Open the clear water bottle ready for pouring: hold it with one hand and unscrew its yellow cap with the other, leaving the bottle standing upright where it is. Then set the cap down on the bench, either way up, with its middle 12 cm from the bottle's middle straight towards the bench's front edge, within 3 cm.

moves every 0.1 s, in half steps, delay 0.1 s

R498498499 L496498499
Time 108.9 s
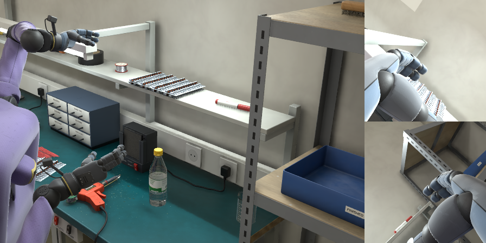C522 R450647558540483590584468456083t517489604i526592607m507592607e398697465 L428587649598519503503500400082t517511604i526408607m507408607e355594688

Lt509494502i500497499m500497499
Lt536472499i500489497m500489497
L498496499t550446486i500473488m500473488
Lt539427469i500473486m500473486
Lt502426459i500479486m500479486
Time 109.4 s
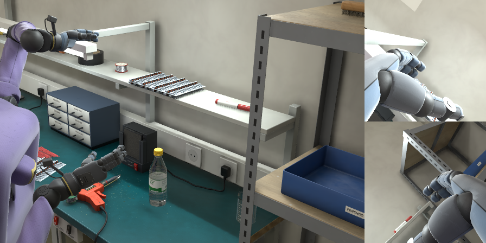C522 R451647558540483590584468456083t517489604i526592607m507592607e398697465 L428587649598519503503500400075t551487604i526396603m507396603e355594688

Lt483449470i500489491m500489491
Lt485476486i500492492m500492492
Lt496494495i500498498m500498498
Lt499500501i500512509m500512509
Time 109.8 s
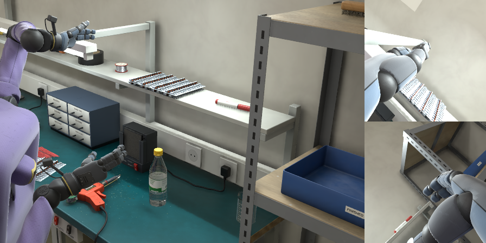C522 R451647558540483590584468456083t517489604i526592607m507592607e398697465 L428587649598519503503500400026t557416565i526374588m507374588e355594688

Lt501502502i500531516m500531516
Lt501503503i500539513m500539513
Lt503503502i500533506m500533506
Lt502502501
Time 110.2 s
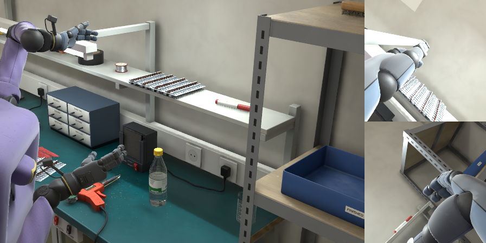C522 R451647558540483590584468456083t517489604i526592607m507592607e398697465 L428587649598519503503500400007t556416566i526393600m507393600e355594688

Li500510499m500510499
hold
Li500503499m500503499
R499500504501496498500 L491496497505508504500
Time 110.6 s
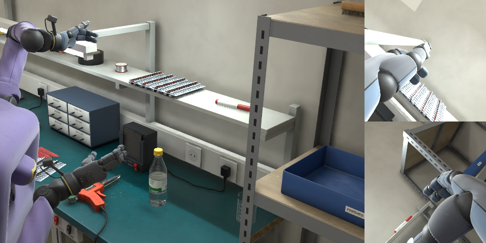C522 R451647558540483590584468456083t517489604i526592607m507592607e398697465 L428587649598519503503500400000t559418567i526420602m507420602e355594688

R503504511503492497500 L481492494512520508500
R508512522506486496500 L471488492517532512500
R513518530507480492500 L467488491522542516500
R516522535505478491500 L468490487522550516500
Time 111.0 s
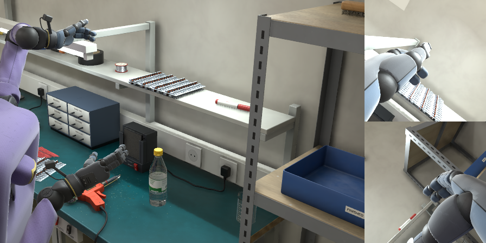C522 R452649560534480592586467461083t517489604i526592607m507592607e398698466 L425586647597524491489508401000t559418567i526422602m507422602e352600693

R515526537504476493500 L472494482518554515500
R516528539503476492500 L480500478511556512500
R518532540502476494500 L489508475503558509500
R518532540501478496500 L504522474494556504500
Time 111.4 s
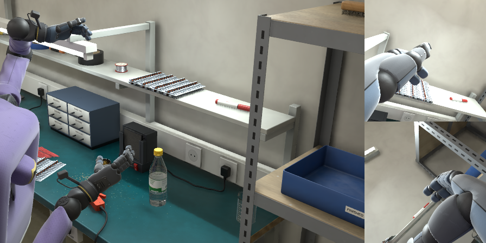C522 R455655569516475596589463475083t517489604i526592607m507592607e396703473 L419586643583537459450517415000t559418567i526422602m507422602e350615701

R518532540499480496500 L518536470485554499500
R518532540497480497500 L535552470474552496500
R518534540496482499500 L550568470465546490500
R518532540496484501500 L563582475460540487500
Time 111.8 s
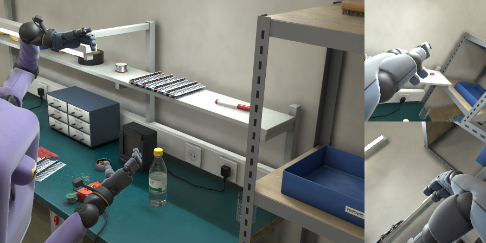C522 R459662578500475597591460490083t517489604i526592607m507592607e390712491 L423594636559532426420510441000t559418567i526422602m507422602e354633705

R520528541493486502500 L571590477456534485500
R521522537492488504500 L569590483459526484500e490578492
R519520532492490506500 L562584491467518485500
R517518531492492506500 L556578498473514485500
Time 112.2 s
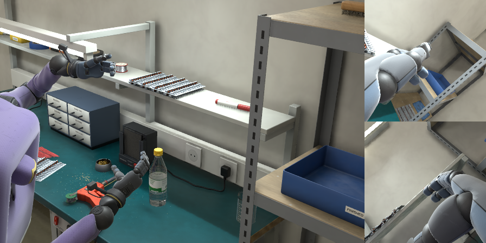C522 R464669587490480597592462502083t517489604i526592607m507592607e392712502 L438612632539501408408504461000t559418567i526422602m507422602e354656705

R518512529492494506500 L548572501481512487500
R518510527492496506500 L544568506487508489500
R517508525489496507500e537474498 L542564506489506490500
R520506530488496511500e544466494 L547574510491506489500
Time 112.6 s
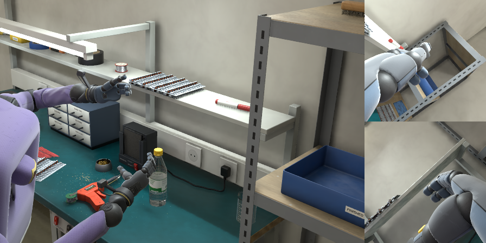C522 R469673594486485598594466508083t517489604i526592607m507592607e398708505 L450628633530483406405507469000t559418567i526422602m507422602e355663704

R526506534487498513500e552458496 L556586517496506488500
R529502539487500515500 L557592525501506490500e540508493
R529498539484500516500 L556592529506506494500e542502493
R528492537484500518500 L554590533513506500500e547498493
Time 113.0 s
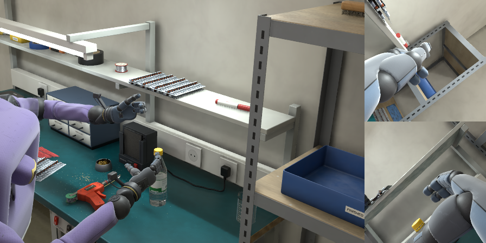C522 R474675602485492599596476513083t517489604i526592607m507592607e408699504 L462646637524477406405514473000t559418567i526422602m507422602e363668701

R528488535485502518500 L557588538521508507500e551490492
R530486531485504518500 L557582538523510512500
R527486526486504516500 L554568535523512518500
R523486518489504513500 L549552529522512522500
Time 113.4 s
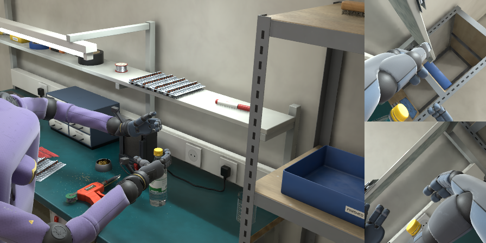C522 R481673610486501599599491514083t517489604i526592607m507592607e424678502 L475665645518489402403514480000t559418567i526422602m507422602e373667700

R514486515492504510500 L539534522518510521500
R509488511494502506500 L525520513513508519500
L511508506
hold
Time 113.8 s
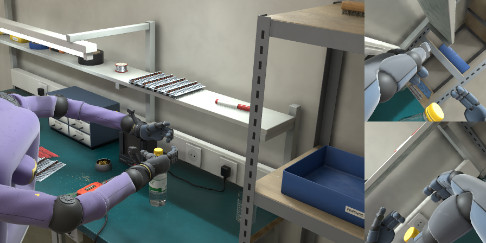C522 R486671614489506599599499512083t517489604i526592607m507592607e429663505 L483675651510504401401501490000t559418567i526422602m507422602e383663697

R496496499500500500500
hold
hold
hold
R493494496 L497494497
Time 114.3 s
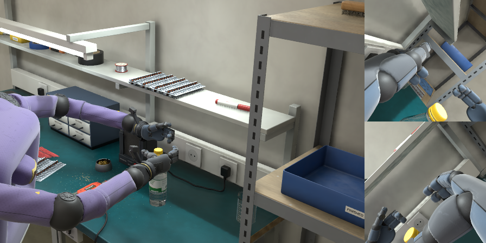C522 R486672614488507599599500512083t517489604i526592607m507592607e429662506 L484675651510505401401500490000t559418567i526422602m507422602e383663697

R491492495 L496492494
hold
hold
hold
